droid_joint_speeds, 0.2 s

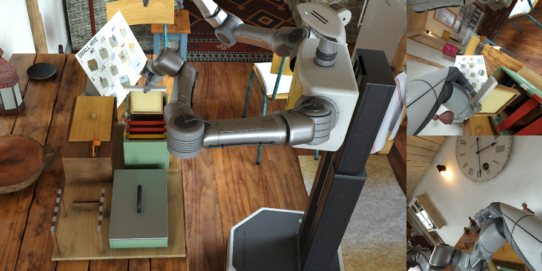R joints 51 49 7 87 -77 77 -142, 604 -223 571, -15 92 -37, 96 23 18, 104, tips 9 -10 133, 25 112 135, 7 113 135, -11 113 131. L joints 85 39 -75 112 57 -53 12, 648 -80 298, 44 4 -90, -16 99 -4, 5, tips 16 -35 134, 17 -65 135, 7 -49 68, -11 -46 60. Torso joints 715. Base. Camera 381 1365 1379, 2 -75 -67, -99 -9 6

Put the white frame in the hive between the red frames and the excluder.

[0.00, 0.00, 0.00, -0.01, 0.00, 0.00, 0.00, 0.00, 0.000, 0.000, 0.000, 0.000, 0.000, 0.000, 0.000, 0.000, 0.000, 0.000, 0.000, 0.000, -0.15, -0.08, -0.06, -0.04, -0.23, 0.01, 0.09, 1.00, 0.000, 0.000, 0.000, 0.000, 0.000, 0.000, 0.000, 0.000, 0.000, 0.000, 0.000, 0.000, 0.000, 0.000, 0.000, 0.00]
